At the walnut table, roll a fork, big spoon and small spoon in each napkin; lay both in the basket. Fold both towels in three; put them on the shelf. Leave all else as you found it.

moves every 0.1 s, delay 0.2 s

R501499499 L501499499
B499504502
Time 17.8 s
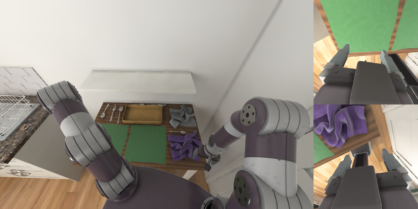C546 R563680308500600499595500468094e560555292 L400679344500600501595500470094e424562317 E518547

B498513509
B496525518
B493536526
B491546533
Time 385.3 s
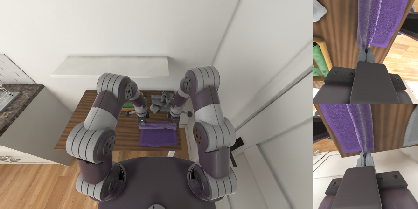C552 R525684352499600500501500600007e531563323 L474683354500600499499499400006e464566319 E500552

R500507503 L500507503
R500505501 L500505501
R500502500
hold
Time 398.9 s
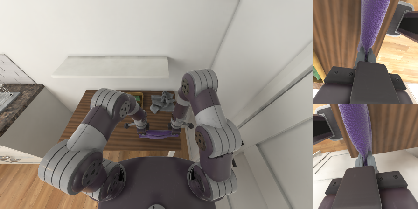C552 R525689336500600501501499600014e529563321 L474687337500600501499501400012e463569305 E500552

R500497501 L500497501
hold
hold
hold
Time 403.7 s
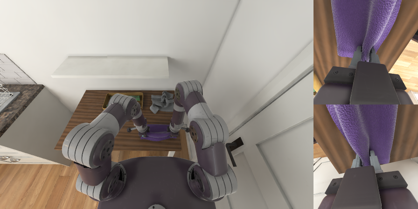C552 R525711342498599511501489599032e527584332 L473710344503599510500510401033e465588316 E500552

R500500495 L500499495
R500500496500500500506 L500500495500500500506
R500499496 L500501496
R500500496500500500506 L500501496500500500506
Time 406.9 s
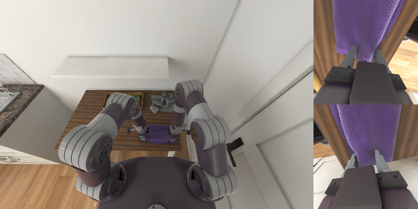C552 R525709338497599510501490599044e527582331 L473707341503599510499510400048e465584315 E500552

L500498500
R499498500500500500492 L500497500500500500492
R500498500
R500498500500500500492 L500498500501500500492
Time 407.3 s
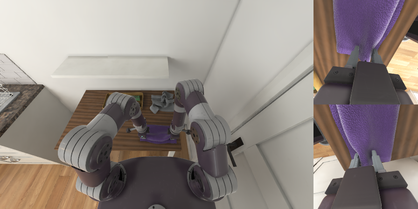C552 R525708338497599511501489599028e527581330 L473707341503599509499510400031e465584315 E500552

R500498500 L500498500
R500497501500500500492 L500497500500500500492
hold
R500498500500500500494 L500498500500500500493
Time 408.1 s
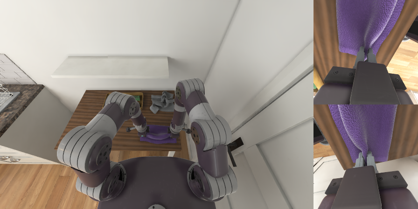C552 R525707339497599510501490599011e527580330 L473706342503599510499510400012e465583314 E500552

hold
R500499499500500500495
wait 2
R500497500 L500497500
R500494501 L500494501499500501500
R500491503499500499500 L500491502
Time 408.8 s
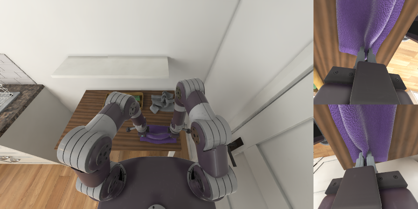C552 R525707339497599510501490599011e527580330 L473706342503599510499510400012e465583314 E500552

R500488505498500499500 L500489503498500501500
R500486507497500499500 L500486505498500501500
R500484508497500499500 L500484506498500501500
R500484508498500499500 L500484507497500501500
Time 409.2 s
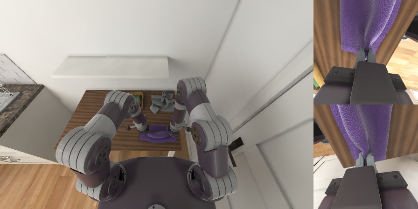C552 R525704340498600509501491600011e528577329 L473702343502600508499508400011e464581314 E500552

R501484508498500499500 L500485506
R501484508498500499500 L500484508498500500500
R500484509498500499500 L500484509
R500485510 L500485510499500501500
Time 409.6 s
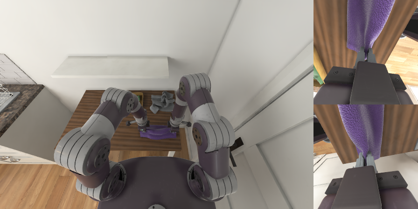C552 R525697344499600505501495600011e529571327 L474696346501600504499504400011e464576313 E500552

R500485510 L500486510499500501500
R500485510499500500500 L500485510
R500485510 L500485510499500500500
R501485510 L500485510
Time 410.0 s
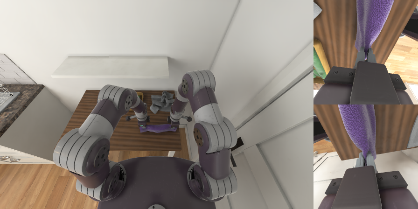C552 R525690349500600503501497600011e530567325 L474689351500600502499502400011e463573314 E500552

R501485510499500499500 L500485510
R500486509 L500487509499500501500
R500488508 L500488508
R500491506 L500491505
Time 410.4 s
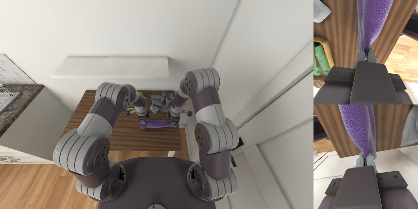C552 R525684354500600501501499600011e531564323 L474683356501600501499501400011e462571314 E500552

R500494503 L500494504
L500497501
R500498500
hold
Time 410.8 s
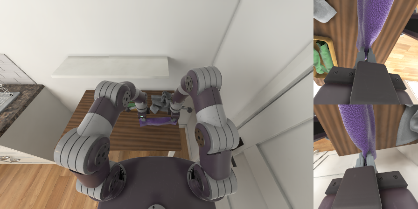C552 R525680357500600501501499600011e532562322 L474679359500600500499500400011e462570314 E500552

R500499499 L500499499
R500499498499500500500
hold
R500499499500500500500
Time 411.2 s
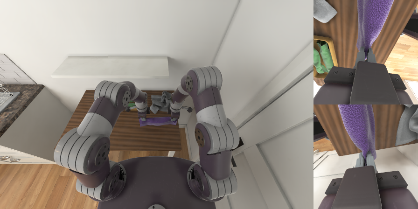C552 R525680357500600501501499600011e532562322 L474679359500600500499500400011e462570314 E500552

hold
hold
hold
hold
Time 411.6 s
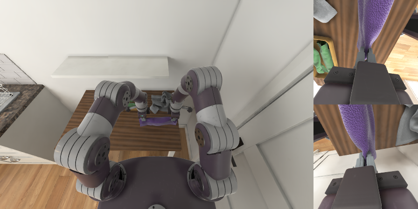C552 R525680357500600500501500600011e532562322 L474679359500600500499500400011e462570314 E500552

hold
hold
hold
hold
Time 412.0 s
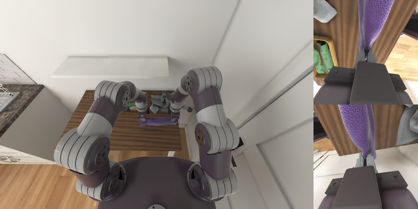C552 R525680357500600500501500600011e532562322 L474679359500600500499500400011e462570314 E500552

hold
hold
R500499499500500500509 L500499499500500500509
hold
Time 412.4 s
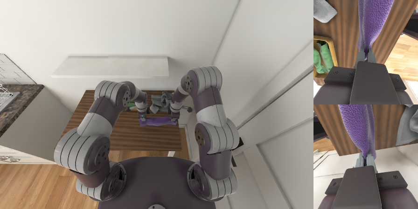C552 R525680357500600500501500600011e532562322 L474679359500600500499500400011e462570314 E500552

R500499499500500500509 L500499499500500500509
hold
R500499499500500500509 L500499499500500500509
hold
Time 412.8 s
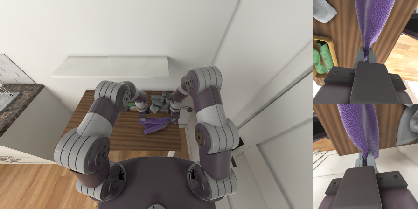C552 R525680357500600500501500600013e532562322 L474679359500600500499500400014e462570314 E500552

R500500499500500500509 L500499499500500500509
hold
R500499499501500500509 L500499499500500500509
hold
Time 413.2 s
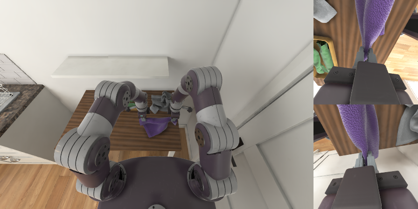C552 R525680357500600500501500600014e532562322 L474679359500600500499500400015e462570314 E500552

R500499499500500500509
hold
hold
hold
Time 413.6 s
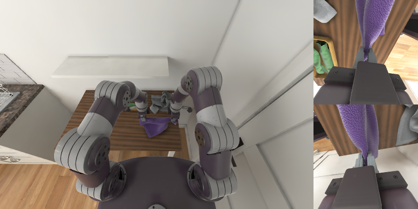C552 R525680357500600500501500600014e532562322 L474679359500600500499500400015e462570314 E500552

hold
hold
hold
hold
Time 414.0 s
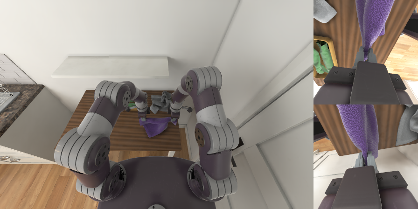C552 R525680357500600500501500600014e532562322 L474679359500600500499500400015e462570314 E500552

hold
hold
hold
hold
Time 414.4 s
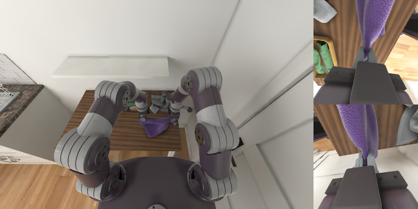C552 R525680357500600500501500600014e532562322 L474679359500600500499500400015e462570314 E500552

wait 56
R500470499 L499470499
R500439497 L499440498
R500419487 L500419488
R500417480e505476470 L500417481e491457460
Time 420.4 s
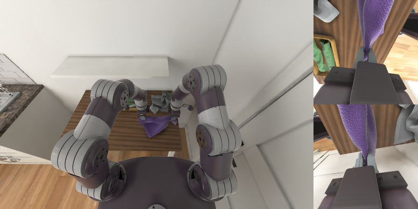C552 R525672356500600501501499600014e532559318 L474670358500600500499500400015e461567311 E500552

R500446484e506477464 L500446485e495472476
R500485496e502496489 L500486497e500492499
R500527516e496516523 L500528516e505513525
R500546525e494525539 L500546525
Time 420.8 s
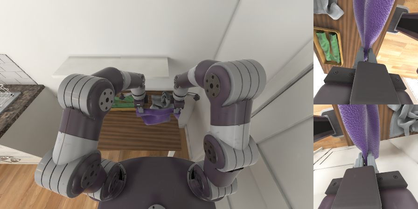C551 R525645353500600501501499600014e536543302 L474644355500600501499501400015e458550299 E500552

R500510498e499501501 L500510498
R500463464e506473455 L500463464
R500459459e506476458 L500459459
R500482478e502493486 L500482478
